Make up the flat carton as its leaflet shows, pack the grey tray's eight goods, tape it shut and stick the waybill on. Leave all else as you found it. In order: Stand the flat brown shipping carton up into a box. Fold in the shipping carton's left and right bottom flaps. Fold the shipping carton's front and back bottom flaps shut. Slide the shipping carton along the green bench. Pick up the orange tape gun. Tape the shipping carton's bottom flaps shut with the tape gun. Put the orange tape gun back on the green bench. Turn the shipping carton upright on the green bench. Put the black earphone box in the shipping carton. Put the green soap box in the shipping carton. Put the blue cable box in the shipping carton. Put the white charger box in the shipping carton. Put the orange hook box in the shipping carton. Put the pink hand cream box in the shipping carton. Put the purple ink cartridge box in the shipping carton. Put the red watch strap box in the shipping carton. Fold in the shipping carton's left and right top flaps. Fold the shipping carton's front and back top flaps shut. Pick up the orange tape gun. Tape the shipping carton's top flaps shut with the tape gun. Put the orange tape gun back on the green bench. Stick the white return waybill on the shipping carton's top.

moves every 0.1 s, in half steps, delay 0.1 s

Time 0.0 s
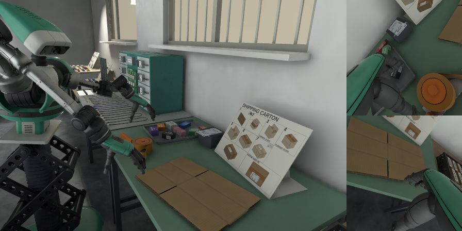C518 R460604423500600500598500521096t515488623i521606624m504606625r487607622l472604602e376496411 L460600541500600500402500480096t515512623i521394624m504394625r487393622l472396602e396574608

hold
R500492500 L500492500e497506494
R500478500e501476504 L500478500e489510484
R500460500500500498500e503458508 L498460500500500498500e484502476
R498448500e502448510 L498448500e481492473
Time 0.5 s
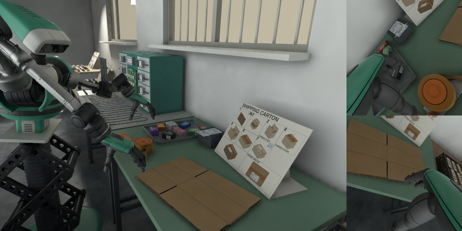C518 R460601423500600500598500521096t515488623i521606624m504606625r487607622l472604602e376494412 L461597541500600500402500480096t515512623i521394624m504394625r487393622l472396602e395575606

R496446499e500446510 L498446500e485486470
R500452500e503450508 L498454500e485482474
R502460500e505456503 L500462500e484480478
R500464500e507458503 L502464500e484480478
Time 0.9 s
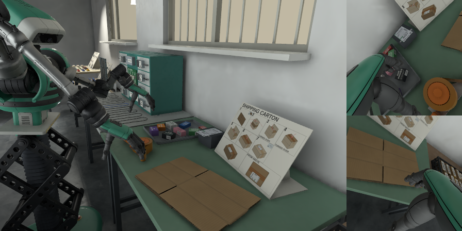C518 R459590423500600500598500521096t515488623i521606624m504606625r487607622l472604602e376483414 L460585541501600500402501480096t515512623i521394624m504394625r487393622l472396602e392572600

R500464500e507458503 L500466500e483482474
R500470500e510464498 L500474500e481486473
R500486500e512478498 L500488500500500502500e483500474
Re508494501 Le491508483
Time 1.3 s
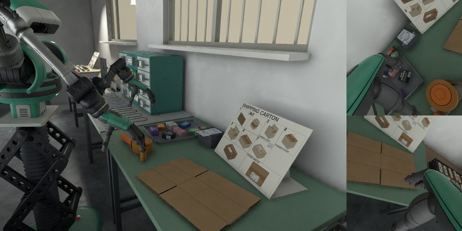C518 R459583423500600500598500521096t515488623i521606624m504606625r487607622l472604602e378474414 L460579541501600500402501480096t515512623i521394624m504394625r487393622l472396602e388569595

L500504500
hold
hold
hold
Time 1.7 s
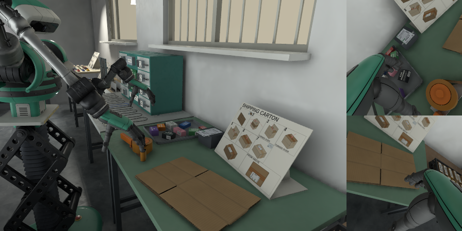C518 R460583423500600500598500521096t515488623i521606624m504606625r487607622l472604602e379473414 L461579541500600500402500480096t515512623i521394624m504394625r487393622l472396602e387570593

B500499501
B499496502
B499493504
B498490506
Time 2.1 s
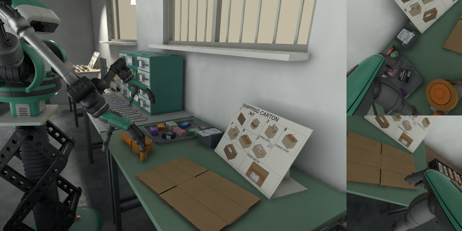C518 R460583423500600500598500522096t515488623i521606624m504606625r487607622l472604602e379473414 L460579540500600500402500479096t515512623i521394624m504394625r487393622l472396602e387570593

B498487508
B497483510
B497480512
B496477514
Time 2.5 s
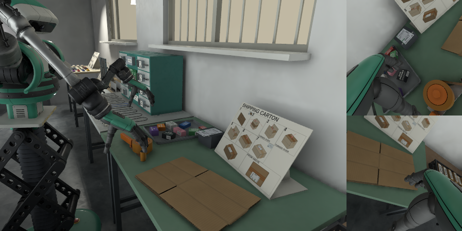C518 R463583420500600500597500524096t515488623i521606624m504606625r487607622l472604602e381473409 L460579537500600500403500477096t515512623i521394624m504394625r487393622l472396602e385570588

B496475515
B496472517
B496469519
B495466521
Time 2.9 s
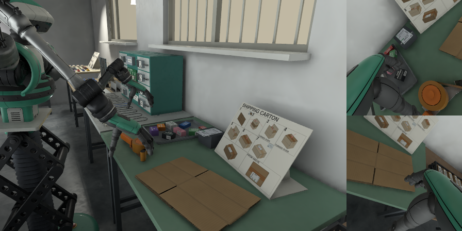C518 R468583414500600500596500529096t515488623i521606624m504606625r487607622l472604602e387473400 L459579531500600500404500472096t515512623i521394624m504394625r487393622l472396602e382570579

B494463522
B494461523
R500500498 B494459524
B494457526
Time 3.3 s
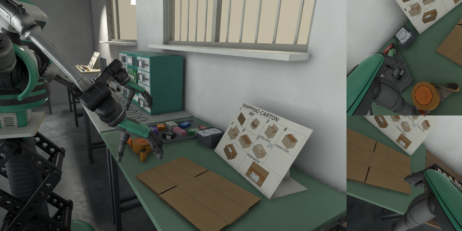C518 R475583407500600500594500535096t515488623i521606624m504606625r487607622l472604602e395473388 L459579523500600500406500466096t515512623i521394624m504394625r487393622l472396602e379570566

B494455527
B494454528
B493452529
B493450530
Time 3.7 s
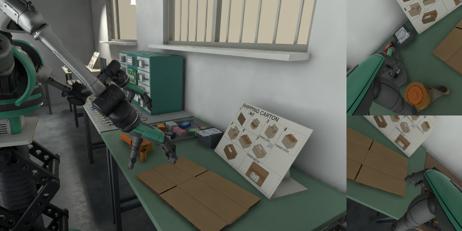C518 R485583399500600500590500543096t515488623i521606624m504606625r487607622l472604602e407473374 L460579513500600500409500458096t515512623i521394624m504394625r487393622l472396602e376570550

B493449531
B493449531
B492448531
B493447532
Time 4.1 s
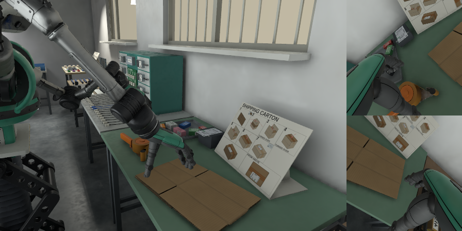C518 R497583390500600500586500551096t515488623i521606624m504606625r487607622l472604602e421473359 L461579502500600500414500450096t515512623i521394624m504394625r487393622l472396602e375570531

B493446532
B492446532
B492446533
B493446533
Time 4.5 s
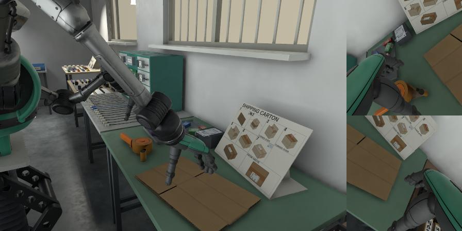C518 R511583383500600500581500559096t515488623i521606624m504606625r487607622l472604602e438473344 L464579491500600500419500442096t515512623i521394624m504394625r487393622l472396602e375570511

B493447532
B493448531
B493448531
B492448531
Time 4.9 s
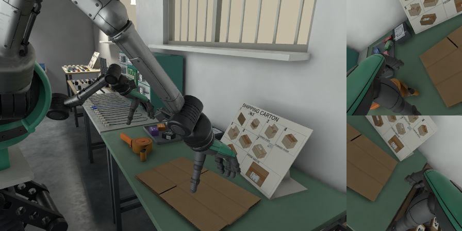C518 R525583377500600500574500567096t515488623i521606624m504606625r487607622l472604602e456473331 L467579480500600500425500434096t515512623i521394624m504394625r487393622l472396602e377570492

B492450530
B493452529
B494453528
B494454528
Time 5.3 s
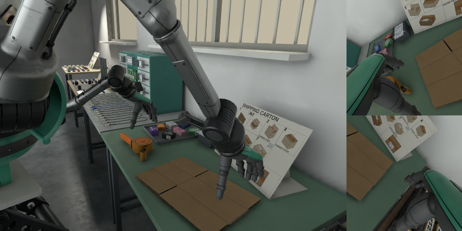C518 R538583372500600500568500573096t515488623i521606624m504606625r487607622l472604602e474473321 L472579469500600501431500428096t515512623i521394624m504394625r487393622l472396602e381569473

B494456527
B494459525
B494461523
B494463522
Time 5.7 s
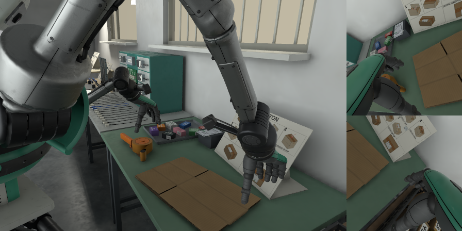C518 R550583370500600500562500578096t515488623i521606624m504606625r487607622l472604602e491473313 L477579461500600500437500422096t515512623i521394624m504394625r487393622l472396602e385570458

B495465521
B495468520
B496470518
B496473516
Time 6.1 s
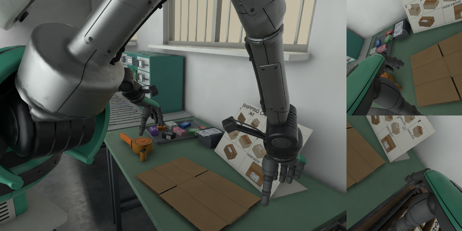C518 R560583369500600500557500582096t515488623i521606624m504606625r487607622l472604602e504473308 L480579455500600500442500419096t515512623i521394624m504394625r487393622l472396602e390569445

B496476514
B497480512
B498483511
B498486509
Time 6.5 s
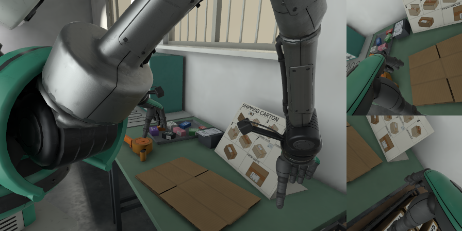C518 R566583368500600500554500584096t515488623i521606624m504606625r487607622l472604602e514473305 L483579451500600500445500416096t515512623i521394624m504394625r487393622l472396602e394569437

B498488507
B498491505
hold
B500498501
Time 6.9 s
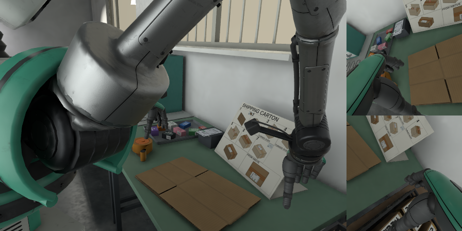C518 R569583368500600500552500585096t515488623i521606624m504606625r487607622l472604602e519473303 L485579449500600500447500415096t515512623i521394624m504394625r487393622l472396602e396569433

hold
hold
hold
hold
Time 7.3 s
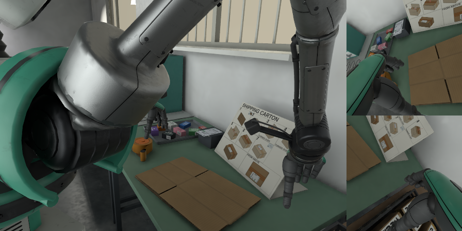C518 R569583368500600500552500585096t515488623i521606624m504606625r487607622l472604602e519473303 L485579450500600500447500415096t515512623i521394624m504394625r487393622l472396602e396569433

hold
hold
hold
Lt501500500i500499500
Lt520488503i501493497m500496500r500499500
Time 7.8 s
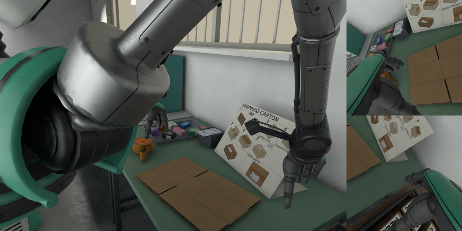C518 R569583368500600500552500585096t515488623i521606624m504606625r487607622l472604602e519473303 L485579449500600500447500415096t515512623i521394624m504394625r487393622l472396602e396569433

Lt550458495i502483492m500486497r499491497l499498499
Lt557429477i504469479m500466488r498484494l495492495
Lt532413458i504471478m500467485r496471483l491486489
Lt492424457m500473483l491486487
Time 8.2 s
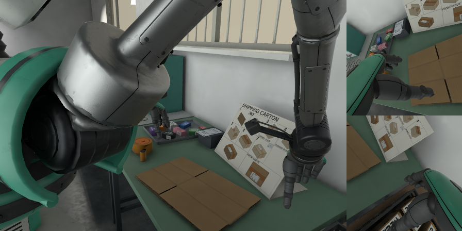C518 R569583368500600500552500585096t515488623i521606624m504606625r487607622l472604602e519473303 L485579449500600500447500415081t566473618i523378616m504376622r487384619l470393601e396569433

Li502491491r498486489l494491491
Li501495494m501492492r499492492l497496495
Lt491494498r499494493l498497496
Li501496496
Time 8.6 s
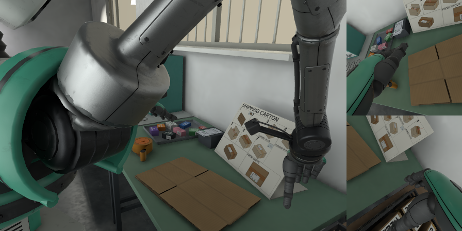C518 R569583368500600500552500585096t515488623i521606624m504606625r487607622l472604602e519473303 L485579450500600500447500415029t560398576i526361603m504348604r483360602l462380589e396569433

R499500504 Li501495494m500500499
R499502512502498497500 Lt498499500i501496495r500499499
R498504523504496495500 Lt500500499
R498506533508494493500 Li500500499
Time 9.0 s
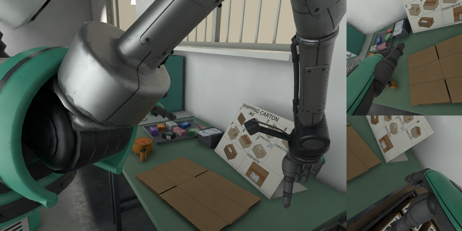C518 R569583369501600501552499586096t515488623i521606624m504606625r487607622l472604602e520474303 L485579450500600500447500415028t555396575i527359600m505347602r483356597l461380589e396569433

R495508544509492492500
R493506552511492488500 Li500500499
R493504560512492487500e533552472 Li500496495
R495500564514494485500e535564469 Lt500500501l499497497
